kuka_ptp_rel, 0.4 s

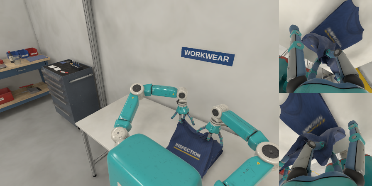R joints 107 46 -73 92 113 -89 -117, 452 -80 256, 0 13 -99, -99 -13 -2, 2, tips 0 -6 121, 76 0 122, 0 9 123, -76 0 122. L joints 118 51 -92 89 -57 82 66, 476 122 264, 1 -12 -99, 99 14 -1, 2, tips 0 3 121, 83 0 119, 0 -12 121, -75 0 122. Torso joints 375. Base. Camera -379 -365 1014, 60 64 -48, 71 -70 -4

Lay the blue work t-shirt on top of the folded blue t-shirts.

R: PTP_REL {A1 -0.98, A2 -1.55, A3 -2.37, A4 -3.82, A5 -1.16, A6 1.66, A7 -3.43}
R: GRIP(0.5)
L: PTP_REL {A1 -2.43, A2 -2.85, A3 -0.84, A4 -4.97, A5 -1.29, A6 -0.81, A7 -2.96}
L: GRIP(0.1)
